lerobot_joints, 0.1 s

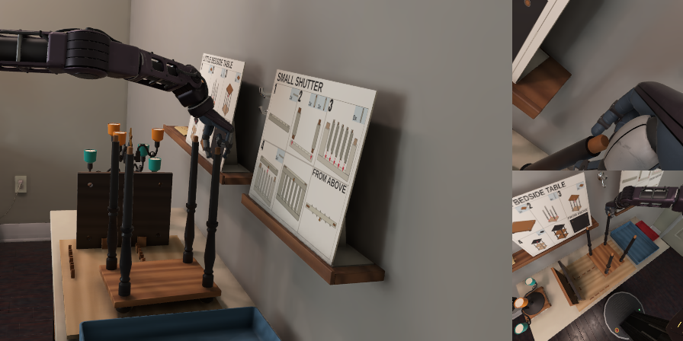R joints 95 26 -109 62 75 -50 48, 685 -149 416, -1 -1 -100, 100 -3 -1, 17, tips 12 19 105, 13 60 106, 5 37 60, -8 33 53, -18 32 48. Torso joints 899. Base. Camera 271 -1473 707, 36 91 -23, 93 -35 9
{"j1.pos": 95.0, "j2.pos": 26.1, "j3.pos": -109.0, "j4.pos": 61.7, "j5.pos": 74.9, "j6.pos": -49.8, "j7.pos": 47.8, "grip.pos": 21, "thumb_x.pos": 12.2, "thumb_y.pos": 18.5, "thumb_z.pos": 104.8, "index_x.pos": 12.7, "index_y.pos": 59.7, "index_z.pos": 105.6, "middle_x.pos": 5.5, "middle_y.pos": 36.6, "middle_z.pos": 60.1, "ring_x.pos": -7.9, "ring_y.pos": 33.3, "ring_z.pos": 52.5, "little_x.pos": -18.1, "little_y.pos": 32.4, "little_z.pos": 47.9, "t1.pos": 899.3, "forward.pos": 0.0, "left.pos": 0.0, "turn_left.pos": 0.0}

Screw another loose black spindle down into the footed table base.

{"j1.pos": 90.3, "j2.pos": 28.5, "j3.pos": -99.6, "j4.pos": 55.2, "j5.pos": 91.7, "j6.pos": -45.8, "j7.pos": 6.0, "grip.pos": 18, "thumb_x.pos": 12.4, "thumb_y.pos": 22.4, "thumb_z.pos": 104.8, "index_x.pos": 12.7, "index_y.pos": 56.5, "index_z.pos": 105.7, "middle_x.pos": 5.5, "middle_y.pos": 36.6, "middle_z.pos": 61.9, "ring_x.pos": -7.9, "ring_y.pos": 33.3, "ring_z.pos": 54.8, "little_x.pos": -18.0, "little_y.pos": 32.5, "little_z.pos": 49.2, "t1.pos": 899.4, "forward.pos": 0.0, "left.pos": 0.1, "turn_left.pos": 0.0}
